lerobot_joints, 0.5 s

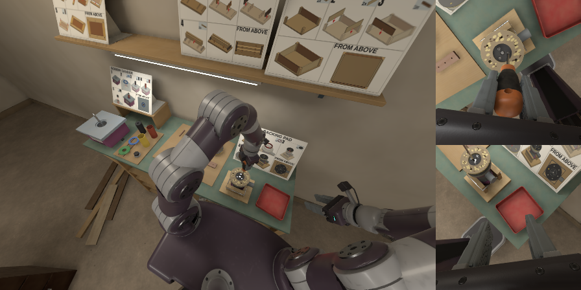R joints 41 7 24 130 62 41 29, 324 -247 376, 33 47 -82, 81 -58 -1, 50. L joints -22 16 31 99 0 33 157, 401 53 334, 1 0 -100, -70 -71 0, 33. Torso joints 969. Base. Camera 10 30 977, 55 25 -80, 42 -91 0
{"right_j1.pos": 40.6, "right_j2.pos": 7.3, "right_j3.pos": 24.4, "right_j4.pos": 130.2, "right_j5.pos": 61.7, "right_j6.pos": 40.5, "right_j7.pos": 29.0, "right_grip.pos": 53, "left_j1.pos": -21.6, "left_j2.pos": 16.4, "left_j3.pos": 31.3, "left_j4.pos": 99.0, "left_j5.pos": -0.1, "left_j6.pos": 32.6, "left_j7.pos": 157.1, "left_grip.pos": 35, "t1.pos": 968.7, "forward.pos": 0.0, "left.pos": 0.0, "turn_left.pos": 0.0}

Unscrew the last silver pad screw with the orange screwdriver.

{"right_j1.pos": 40.5, "right_j2.pos": 7.3, "right_j3.pos": 24.4, "right_j4.pos": 130.2, "right_j5.pos": 61.7, "right_j6.pos": 40.5, "right_j7.pos": 29.0, "right_grip.pos": 53, "left_j1.pos": -20.9, "left_j2.pos": 16.0, "left_j3.pos": 31.5, "left_j4.pos": 99.4, "left_j5.pos": 0.1, "left_j6.pos": 32.3, "left_j7.pos": 98.6, "left_grip.pos": 0, "t1.pos": 968.8, "forward.pos": 0.0, "left.pos": -0.2, "turn_left.pos": 0.0}
